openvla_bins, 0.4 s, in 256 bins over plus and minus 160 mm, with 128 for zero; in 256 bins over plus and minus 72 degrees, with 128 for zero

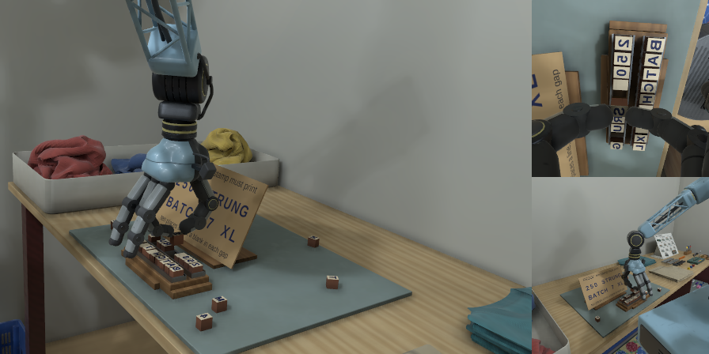R -162 101 1015, -7 97 25, -79 10 -61, 12, tips 0 -20 158, 30 100 174, 0 16 160, -30 100 174. Base. Camera 443, 8 -97 -25

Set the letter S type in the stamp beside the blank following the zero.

129 133 129 129 128 127 0 128 128 128 128 128 128 128 128 128 128 128 128 128 128 128
